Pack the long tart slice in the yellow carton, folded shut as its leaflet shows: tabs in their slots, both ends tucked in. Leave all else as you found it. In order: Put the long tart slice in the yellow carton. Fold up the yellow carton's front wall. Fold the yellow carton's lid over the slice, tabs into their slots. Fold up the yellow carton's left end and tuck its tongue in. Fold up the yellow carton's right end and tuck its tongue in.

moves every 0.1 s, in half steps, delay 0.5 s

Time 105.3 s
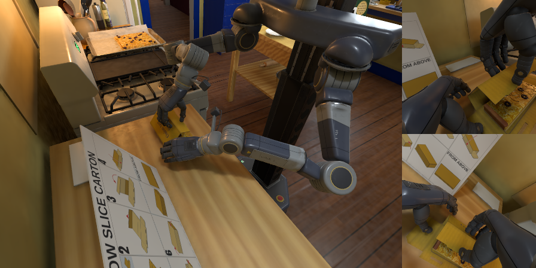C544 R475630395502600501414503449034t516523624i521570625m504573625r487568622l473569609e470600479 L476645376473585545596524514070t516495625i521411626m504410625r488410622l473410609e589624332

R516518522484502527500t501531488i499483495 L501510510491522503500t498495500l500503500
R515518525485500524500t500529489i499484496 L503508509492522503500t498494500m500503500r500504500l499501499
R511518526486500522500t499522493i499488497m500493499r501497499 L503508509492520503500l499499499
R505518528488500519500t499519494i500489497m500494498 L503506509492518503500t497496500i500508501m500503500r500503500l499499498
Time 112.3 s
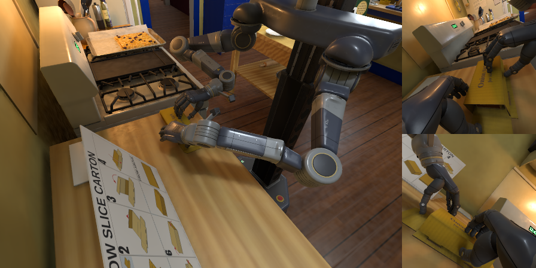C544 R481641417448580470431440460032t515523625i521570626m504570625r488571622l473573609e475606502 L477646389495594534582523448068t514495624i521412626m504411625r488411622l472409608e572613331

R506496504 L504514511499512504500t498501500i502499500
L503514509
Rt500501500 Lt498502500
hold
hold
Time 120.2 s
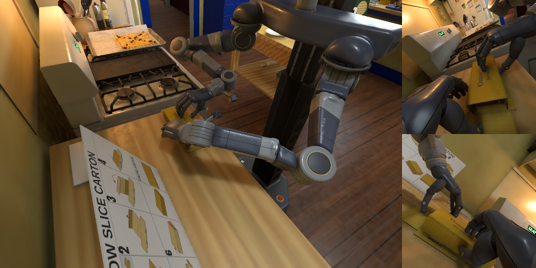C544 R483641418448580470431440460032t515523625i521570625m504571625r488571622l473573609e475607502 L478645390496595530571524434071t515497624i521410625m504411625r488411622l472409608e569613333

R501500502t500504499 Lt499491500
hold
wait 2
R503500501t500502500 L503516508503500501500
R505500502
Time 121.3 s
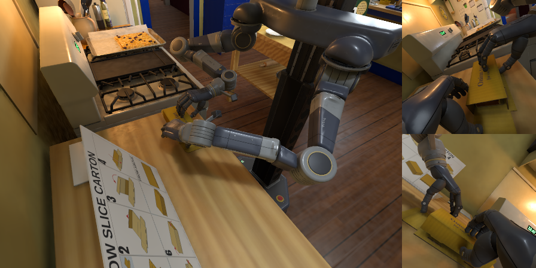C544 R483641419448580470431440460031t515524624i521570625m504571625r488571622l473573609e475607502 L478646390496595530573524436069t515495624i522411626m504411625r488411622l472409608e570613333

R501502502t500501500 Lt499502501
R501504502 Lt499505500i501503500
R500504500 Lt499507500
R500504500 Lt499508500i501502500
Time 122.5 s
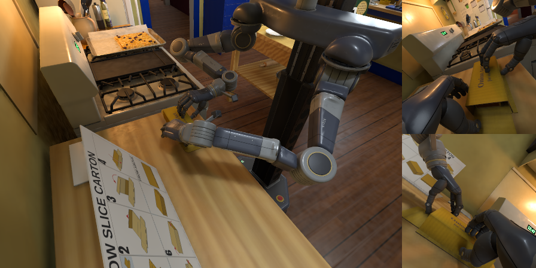C544 R484642419447579470431439460032t515523625i521570625m504571625r488571622l473573609e476608502 L477646391495595532573525437062t515489625i521413625m504411625r488411622l472409608e570614333

R497506499i499499500m500495501 Lt500519498i501498500
R497496499i499499501 Lt501520498
R499492498m500495501 L506516498504496499500
R502492499 L505516496506490498500t501520498i501498500
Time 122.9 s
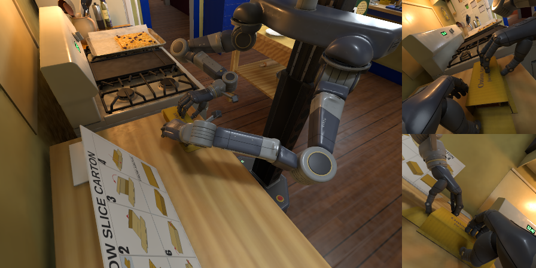C544 R484642419447579469432438461033t515524624i521571625m504573625r488571622l473573609e476608501 L477646391495595532573526437063t514490624i521413625m504411625r488411622l472409608e570614333

R504492501t500501500 L507516496504492499500
Rt500501501m500501500 L508516497502496499500t502519497
Ri500500499m500503499 Li499500500
Lt498512497i499501500
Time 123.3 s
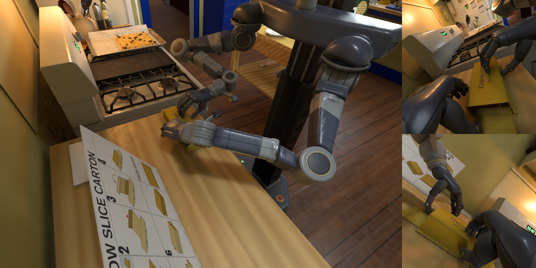C544 R483642419447580470431439460032t514523624i521570626m504570626r488571622l473573609e476608502 L477645391495594532573526437066t514492624i521412626m504411625r488411622l472409608e570614333

Rt501500500 Lt498510498
R502506499 L506506498t497507498
R502514499e499498496 L505492496503496501500t497506498e506494494
R502516499 L502470493504490501500
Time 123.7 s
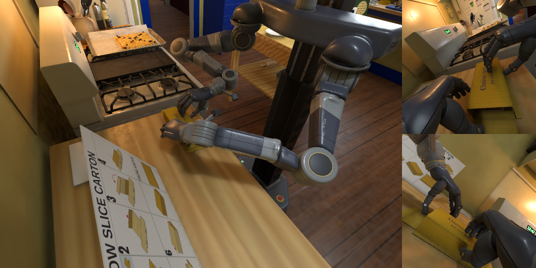C544 R484640419448580470431440460031t514524624i521570626m504568626r488571622l473573609e476608502 L477645391495594534577525441073t517498624i522410626m504411625r488411622l472409608e571614332

R502516499 L502452493506484500500t499496501i500503500m500504500r500504500l500504501
Rm500499501 L514456491502478499500t500491503i500504500m500505500
L525468485496472499500t500491503r500504500
Ri501499500 L528472484494470500500t500493502i500503500l500501500
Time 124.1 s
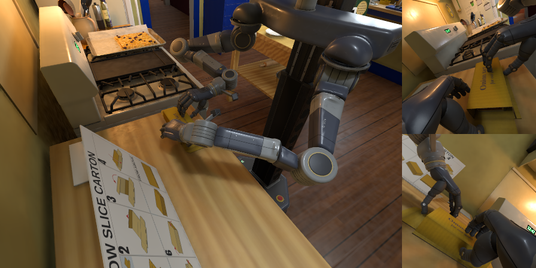C544 R484642419448580470431440460032t515524624i521570625m504570625r488571622l473573609e476608502 L477645391495594533577525441076t517502622i521411626m504411625r488411622l472409608e571613332

Rm500496501 L531472485496470499500t500495500e538460474
Rm500496502 L531472485495470498500
Ri500498500 L531472485493470498500t501500500i500499500
R500514500 L529472486493470498500t501494500i500503500m500502500
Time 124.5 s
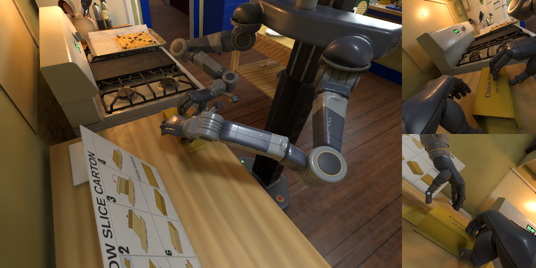C544 R484642419447579469431439461034t515524624i521571625m504573624r488571622l473573609e476608501 L479637389491594534585525453070t515499624i521414626m504414625r488414622l472412609e576608327

Rm500495501 L527474486496470499500t500498500i500500499m500501500
L516484492497482499500
R497514499 Li500498500m500499500
Rm501494500 L498500501500500500500
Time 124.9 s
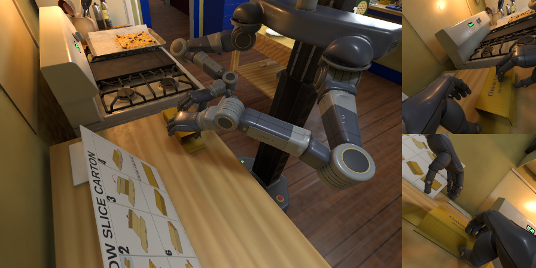C544 R484642419447579469432438461033t515524624i521571625m504572625r488571622l473573609e476608501 L486631385484595526594523473062t515492624i521416626m504415625r488415622l472413609e584599322

Rm501494500
Rm501494500
hold
Rm501493500
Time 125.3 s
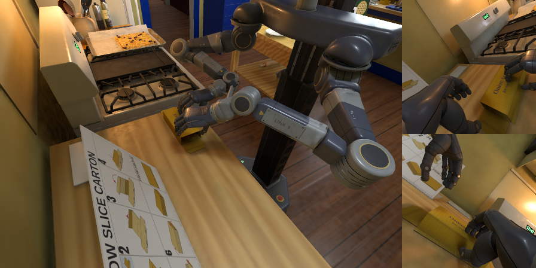C544 R484642419446579469432438461033t515524624i521570625m503572626r488571622l473573609e476608501 L490626382481596520597522489059t515490624i521416625m504416625r488415622l472413609e587596321

hold
Ri499499500 L500502500
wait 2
Rm500493499
Ri500500501m500492499
Lt500501500i500499500m500501500
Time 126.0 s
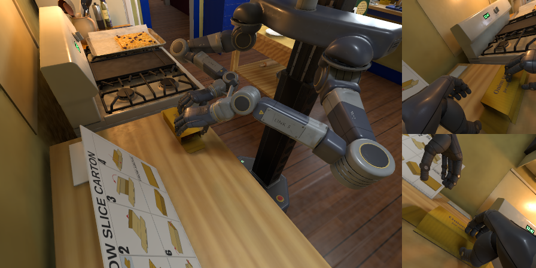C544 R484642419446578469432438461032t515524624i521570625m504572626r488571622l473573609e476608501 L490626382481596520597522488060t515490624i521415625m504416625r488415622l472413609e587596321

Ri501500500 Lt500505501i499494501m500512496r500507499l500502500
Lt500513501i497486501m500529481r500527489l503518499
Ri501501499 Lt500518499i495483499m501535463r502543465l506542485
Lt500516498i495486497m502527460r502536450l506545462
Lt500510498m502513471r502517457l504527453
Rm501491499 Li499497499m501504487l501508469
Lm500502493l500499485
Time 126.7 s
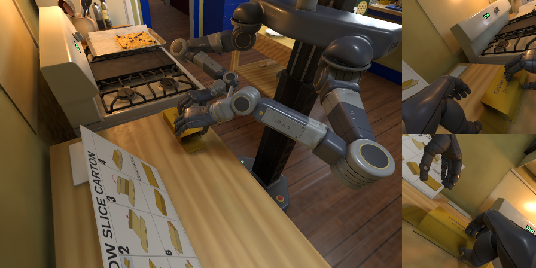C544 R484642419446578469432438461032t515524624i521570626m504571626r488571622l473573609e476608501 L490627382481596520597522488061t515493625i520411626m504423623r488419621l472415610e587596321

Lm500500495
L501498502499492498500t500492501i500508501
L504496501498480494500t500489501i500511501
L506494498496472493500t500488501i500512501e477476501
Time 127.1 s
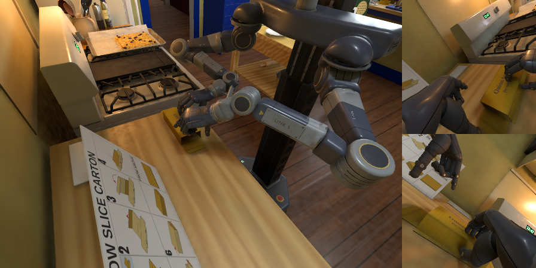C544 R484642419446578469432438461032t515524624i521571625m504571625r488571622l473573609e475608501 L490627382481596520597522488071t515512623i515395624m506456580r490460570l479462568e587596321

L505494496494468494500t500489498i500513492
Rm500490498 L504494499496468493500t500489491i500514486
L504492499496468493500t501487483i501513483
L506492498496468493500t501490485i501510489
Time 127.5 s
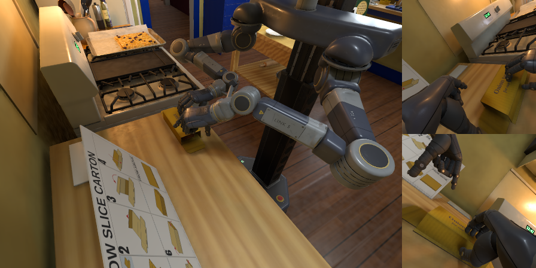C544 R484642419446578469432438461032t515524624i521571625m504571625r488571622l473573609e476608501 L490626382481596519598521493065t515508624i515399625m506456574r490460566l479461560e585595321

L506494498496468495500t501489490i501510496
L504494499496468495500t500494498i500500499l500500499e458474514
L504494499496468493500t500491497i501507497m500500498r500500498l500499498
L504496499496468493500t500497499i500503500m500500501r500500499l500500499
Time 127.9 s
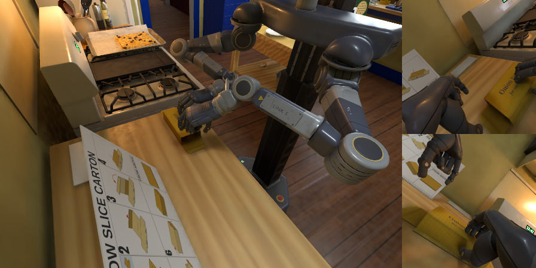C544 R484642419446578469432438461032t515524624i521571625m504571625r488571622l473573609e476608501 L491625381482598511597516516040t515492620i515418615m506456574r490460566l479461560e578591322

L504498499498468494500t500498499m500500501
L504500499500468494500t501500500r500500501l501500501
L506502498500468494500t500499500e463488521
L504502499500468494500t500493498i501508497m500500498r500500499l501500499
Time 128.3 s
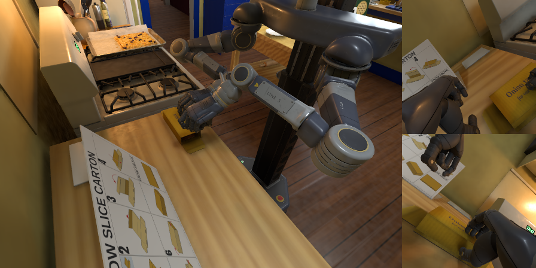C544 R484642419446578469432438461032t515524624i521571625m504571625r488571622l473573609e476608501 L492623380485599504591513539024t517481608i516426608m506456574r490460566l478461560e569586326

Rm501489498 L504502499500468494500t500499500i500500499m500500499r500500501l501500500e466484524
L504506499501468496500i500499500m500500501r500500501l500500501e470472523
L502506499502468495500m500500501r500500501l500500501e474466522
L502506499502468495500t500497501i500504501e476470521
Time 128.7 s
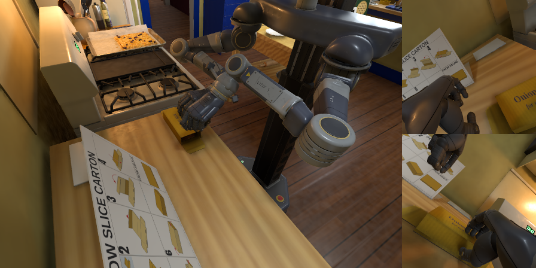C544 R484642419446578469432438461032t515524624i521571625m504571625r488571622l473573609e476608501 L493623380489599500579509560019t517477606i517430608m506456574r490460566l479461559e561583330

L504508499503468497500e479472520
L504510499504468499500t501496500e480474522
L504510499505468496500t501496500i501505500e483476518
L502512499505468496500i501505500e485476518
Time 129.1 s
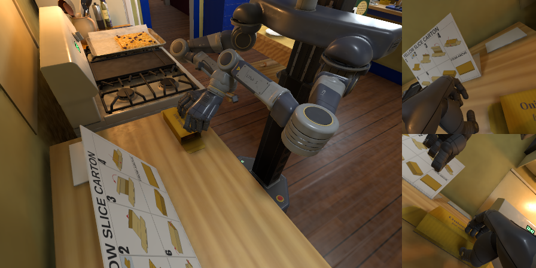C544 R484642419446578469432438461032t515524624i521571625m504571625r488571622l473573609e475608501 L494624379493600498562506578016t517475606i517431607m506456574r490460566l479461560e554578335

L502514499506468498500i501505500e487478517
L502512499506468498500t500498500i501505500e487482517
L504514499506468498500t500497500i500504500e489482517
L504514499506468498500t500497500e492482513
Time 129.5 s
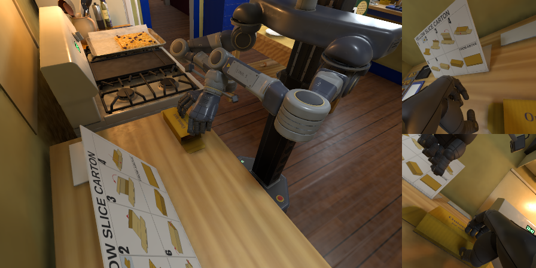C544 R484642419446578469432438461032t515524624i521571625m504571625r488571622l473573609e476608501 L495626379496600499541502591011t517472607i518436608m506457574r490460567l479461560e550572339

Rm501488498 L502516499506470498500t500496500e489486517
L502518499506470498500t500496500e489488517
L502518499506468500500e491486516
Rm500488498 L502520499506468500500t500498498i501504498m500500499r500500499l500500499e492490513
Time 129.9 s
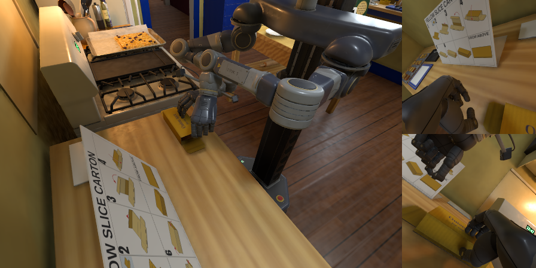C544 R484642419446578469432438461032t515524624i521571625m504571625r488571622l473573609e476608501 L495629379497600503517498599004t518468607i519442608m506457574r490460567l479461560e547568343

L502522499506468500500t500499500i500501500m500500501e492492513
L503528501506468500500t500498498i501504498m500500499e488500515
L501532502506470500500t500500501i500498501m500500501
L501536502506474500500
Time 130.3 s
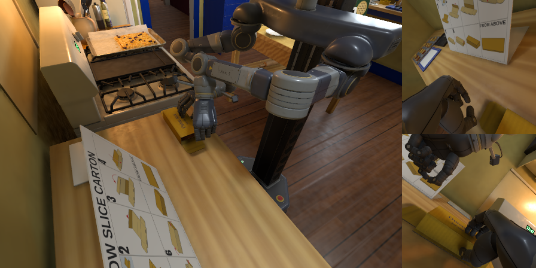C544 R484642419446578469432438461032t515523624i521571625m505571625r488571622l473573609e476608501 L496633379497600507492493599000t518464607i518443608m506457574r490460567l479461560e545564347

L501538502504476501500i499498501
Rm500488498 L501528502504482501500l500500501
L501512502503492501500
hold
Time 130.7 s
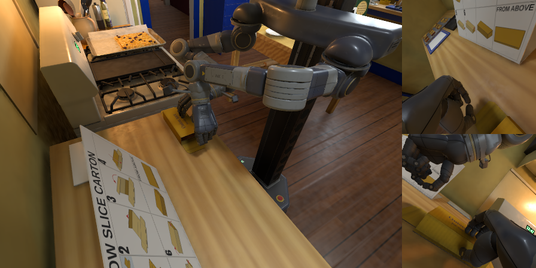C544 R484642419446578469432438461032t515523624i521571625m504571626r488571622l473573609e475608501 L496639379495599510468489594000t518462606i519446607m506457574r490460566l478461559e543565349

hold
L500500500500500500500
L501512497497498499500
Rm501488497 L502532495490498495500
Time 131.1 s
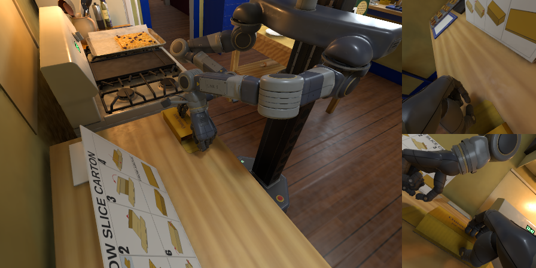C544 R484642419446578469432438461032t515523624i521571625m504571626r488571622l473573609e475608501 L496645380493599513454485587000t518463607i519444608m506457574r490460566l478461559e542570349

L501540496487500492500e479516526
L498532501489500493500
L498518505492500496500
L496506508
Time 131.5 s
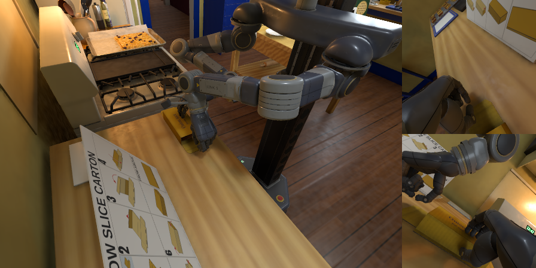C544 R484642419446578469432438461032t515523624i521571625m504571626r488571622l473573609e475608501 L495646380493599512453486587000t518463607i519444608m506457574r490460566l478461560e541571350

Rm500488497 L495504510503500501500
L496502512506500504500
L497502510513500508500
L498498507525500512500t499502501
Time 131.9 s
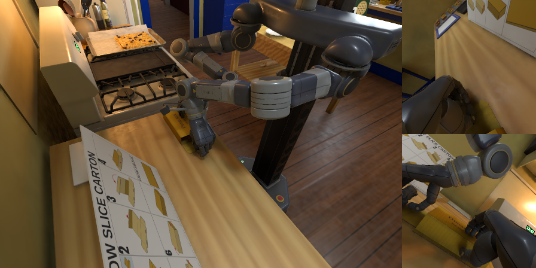C544 R484642419446578469432438461032t515523624i521571625m504570625r488571622l473573609e475608501 L495653379497600504452495588000t518462606i519444608m506457574r490460566l478461560e537574355

L498496507533500516500
L500496506534502518500t499500500
L498496507534502518500t500499499i500504499e546502448
L499496509531502517500i501505499
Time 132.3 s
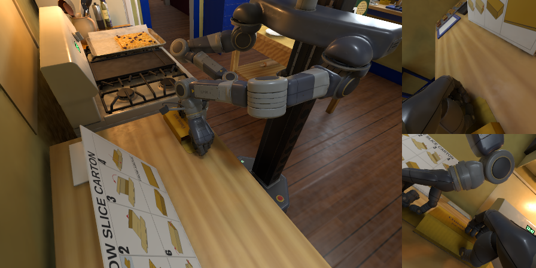C544 R484642419446578469432438461032t515523624i521571625m504570625r488571622l473573609e475608501 L494653381496600505452493587000t518462606i518442608m506457575r490460566l478461560e538574354

Rt499500500 L496498512529500516500
L494498515526500514500i501506498
L492498520521502512500i501507498
L489498525i501507498
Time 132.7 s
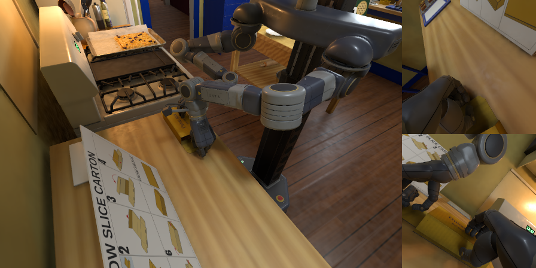C544 R484642419446578469432438461032t515523624i521571625m504570625r488571622l473573609e475608501 L494651381484595527454469583000t517463607i518441609m506457575r490460566l478461560e547574342

L489498525i501507498
L491496524
Rt501500500 L494496521
Rm501489498 L495498516
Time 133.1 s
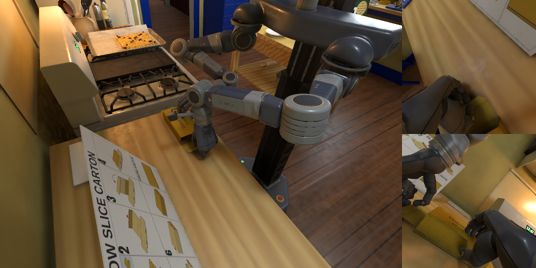C544 R484642419446578470432438461032t515523624i521571625m503570625r488571622l473573609e475608501 L494650382475586544458450576000t517462606i518441609m506457575r490460566l478461560e555576335

L498492505i499498501
L501476497i499497501
L504454492i499496501e508470497
L504432494e508460499
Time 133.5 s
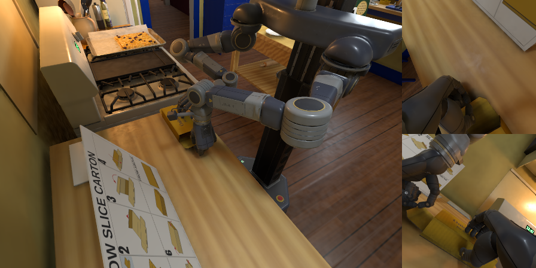C544 R483642419446578469432438461032t514523624i521571625m504570625r488571622l473573609e475608501 L492649386474585547459447574000t517462606i519446607m506457574r490460566l478461560e553577336

L502438499e508466499
L503470501e503484501
hold
hold
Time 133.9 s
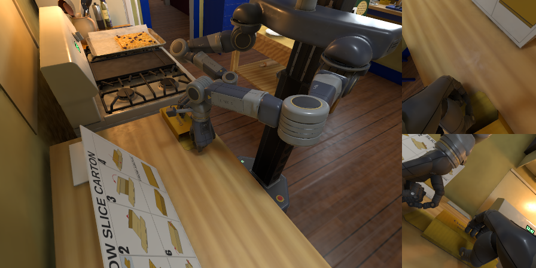C544 R483642419446578469432438461032t515523624i521571625m504570625r488571622l473573609e475608501 L491645387474584547460446574000t517462606i519446608m506457575r490460566l478461560e553574336

hold
hold
Rm501489498
L501500497
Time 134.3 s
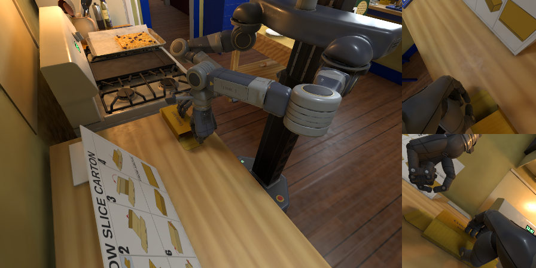C544 R483642419446578469432438461032t515523624i521571625m504570625r488571622l473573609e475608501 L492635386474584547460446574000t517462606i519444608m506457575r490460566l478461560e554569336

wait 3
R504504499
R504492501
R504478501
R504468505501502497500t500496500i500503500m500498498r500504500l500504500
R489468518503512490500t500491500i500509500m499513501r500509500l500509500e502492512
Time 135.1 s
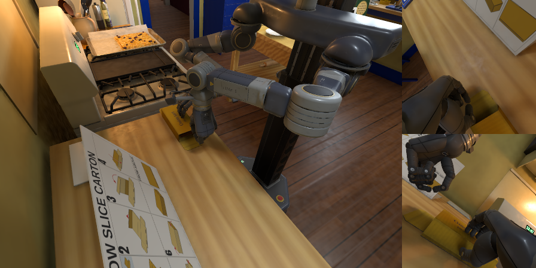C544 R483642419446578469432438461032t515523624i521571625m504570625r488571622l473573609e475608501 L492636386474584547460446574000t517462606i519444608m506457575r490460566l478461560e554569336

R473472532507522483500m499518502
R464474538508528480500m499515502
R460476539509528478500t500499500i499500500m500507501r500501500l499500500
R462478536507526478500t500494500i499505500m500508500r500506500l500504500e512504521
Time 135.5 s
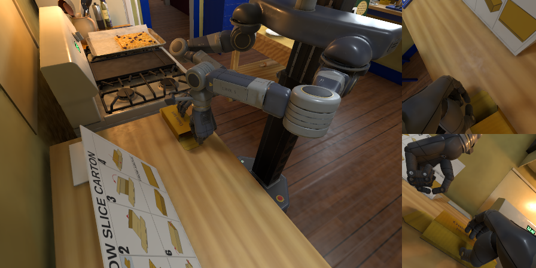C544 R484639419448580470431440460027t515523624i521571625m505560623r488571622l473573609e475607502 L491636386474584547460446574000t517462606i519444608m506457575r490460566l478461560e555569336

R463478534507526477500e507502514
R461480534507526477500i500505500l500504500e506502511
R460482533505526477500l500502500e503500509
R460482533504526475500e499484509
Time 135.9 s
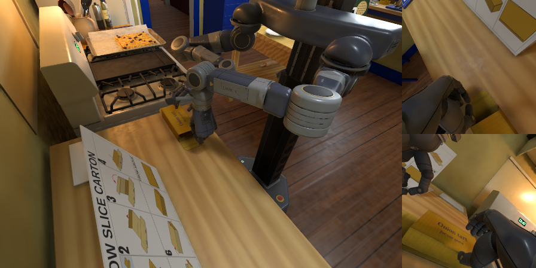C544 R477633427455587483418452471049t515515624i522579625m504578625r488579622l473582609e478608508 L492636386474584547460446574000t517462606i519444608m506457575r490460566l478461560e555569336

R464484529502526476500e492468509
R480490515497526478500e488468496
R496498499492528482500e485478482
R500500494490528484500e485476482
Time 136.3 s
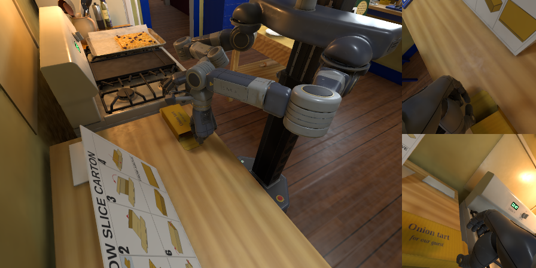C544 R469629435469595495406469486059t515510624i521584625m504584625r488585622l473586609e479608511 L492636386474584547460446574000t517462606i519444608m506457575r490460566l478461560e555569336

R500502494490528482500e487470487
R501502496490528482500e490472489
R501502496490528482500e491474492
R501502496490528482500e493476492
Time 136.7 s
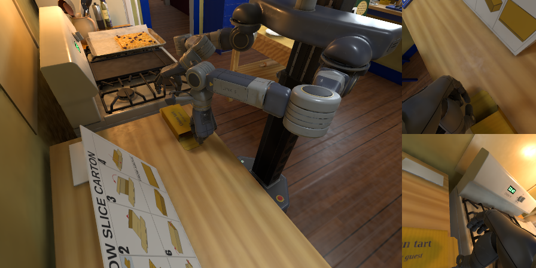C544 R463626440487599498401487506060t515509624i521584625m504584625r488585622l473587609e477602510 L492636386474584547460446574000t517462606i519444608m506457575r490460566l478461560e555569336

R502500495490528482500e494480494
R502502495490528482500e496488493
R501502496490528484500e497496497
R501502496490528482500e497488499
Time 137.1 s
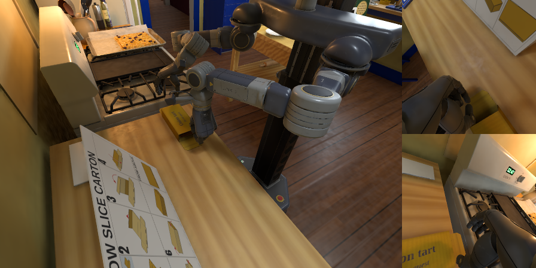C544 R463627439499600492404502528060t515509624i521584625m504584625r488585622l473587609e475596508 L492636386474584547460446574000t517462606i519444608m506457575r490460566l478461560e555569336

R501504497490528482500e499484503
R501504497490528482500e499484504
R502504495490528482500e499484504
R502504495490528482500e501488508
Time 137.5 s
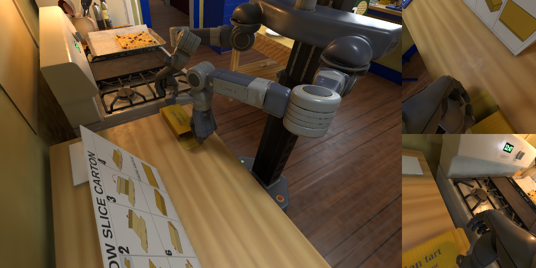C544 R463628437510598483414517548060t515509624i521584625m504584625r488585622l473587609e474593507 L492636386474584547460446574000t517462606i519444608m506457575r490460566l478461560e555569336

R501504497490526482500e503488508
R501506497488526483500e504486511
R502510495487526481500e505490513 L504502499
R504520494485522482500e508498523 L508506491492500496500
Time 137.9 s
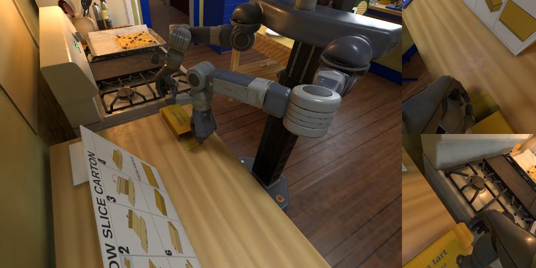C544 R463629436518594472429533563060t515509624i521584625m504584625r488585622l473587609e474590508 L492636386474584547460446574000t517462606i519444608m506457575r490460566l478461560e555569336

R506528494482516485500e511502526 L512510481487500492500
R510520486488508489500e504506505 L514512478485500493500
R515504476e493500486 L513512476485500493500
R517502471e488502470 L515514476484500491500
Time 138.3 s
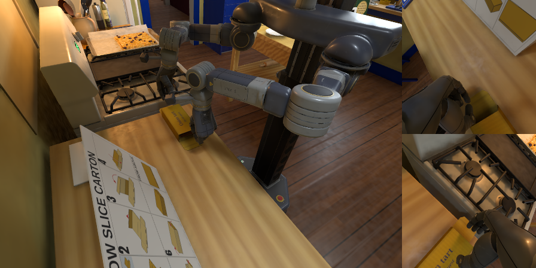C544 R464630434524588459449547572060t515509624i521584625m504584625r488585622l473587609e474587511 L492636386474584547460446574000t517462606i519444608m506457575r490460566l478461560e555569336

R519500470e488504470 L515514476484500491500
R517496471e489498474 L513512476485500493500
R520498472 L514514478485500493500
R520498472 L513512476482500491500
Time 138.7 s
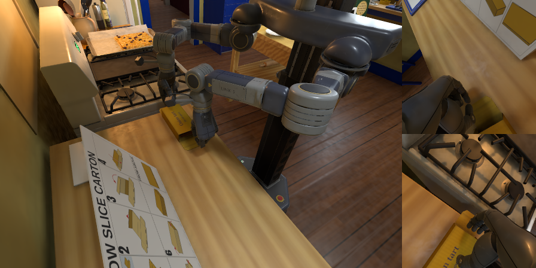C544 R465634431528581448462559571060t515509624i521584625m504584625r488585622l473587609e475587513 L494638382478590539457456579000t517462606i519444608m506457575r490460566l478461560e553568338

R518500473 L513514476484500491500
R517500471 L514514478484500491500
R516498473 L514512478485500493500
R511498483 L510508486490500495500
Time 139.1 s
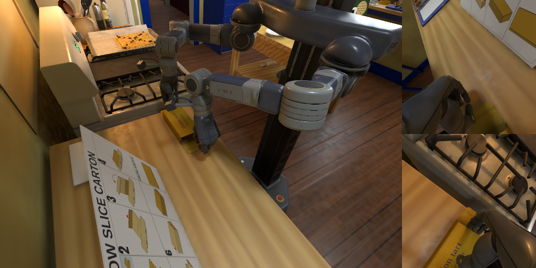C544 R468634425528581448462559571060t515509624i521584625m504585625r488585622l473587609e473587507 L497642376484595528455468583000t517462606i519444608m506457575r490460566l478461560e551567339

hold
hold
L503498501
hold
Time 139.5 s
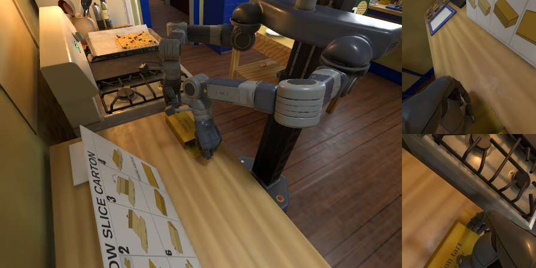C544 R472634418528581448462559571060t515509624i521584625m504585625r488585622l473587609e471588500 L499645370491598515453482587000t517462606i519444608m506457575r490460566l478461560e549568342

hold
hold
L504498501
hold
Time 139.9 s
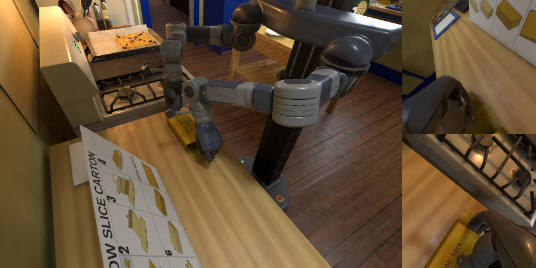C544 R473634417528581448462559571060t515509624i521584625m504585625r488585622l473587609e471588500 L500646369493599512453486587000t517462606i519444608m506457575r490460566l478461560e548568342

L503498501
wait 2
L508520504494498496500
L511542507487494494500
L507538508487496494500
L501524508492498494500
L499510509495500498500
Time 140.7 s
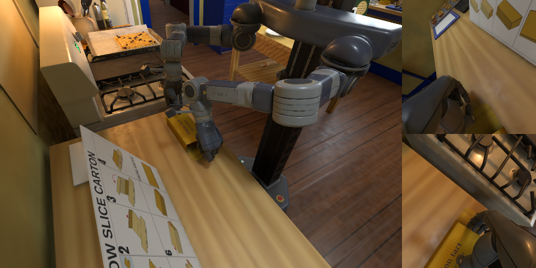C544 R473634417528581448462559571060t515509624i521584625m504585625r488585622l473587609e471588500 L500646369493599513453486587000t517462606i519444608m506457575r490460566l478461560e548568342

L497504510t500501501e488500515
L496504512505500502500i500500501
L496502512510500505500
L497500510518500511500t501502502
